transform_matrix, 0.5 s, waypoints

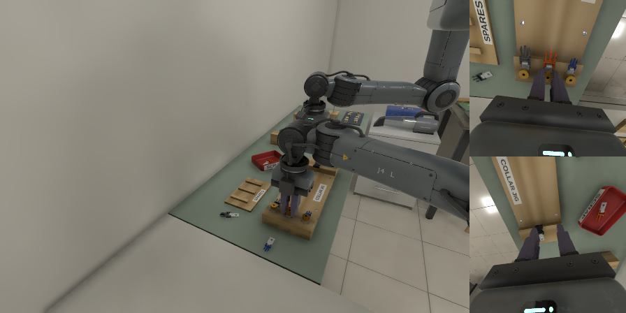R 312 -130 924, 0 0 -100, 100 1 0, 36. L 281 137 858, 0 0 -100, -100 4 0, 16. Base. Camera 139 614 1279, 48 -74 -47, -85 -53 -4
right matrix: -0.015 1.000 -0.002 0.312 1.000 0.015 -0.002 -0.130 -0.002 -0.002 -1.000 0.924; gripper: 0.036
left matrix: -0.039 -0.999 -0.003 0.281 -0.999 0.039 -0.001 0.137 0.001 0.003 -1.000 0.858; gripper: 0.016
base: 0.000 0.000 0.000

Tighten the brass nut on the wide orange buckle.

right matrix: -0.015 1.000 -0.001 0.312 1.000 0.015 -0.003 -0.131 -0.003 -0.001 -1.000 0.924
left matrix: -0.889 -0.458 -0.002 0.280 -0.458 0.889 0.002 0.138 0.001 0.002 -1.000 0.857; gripper: 0.000
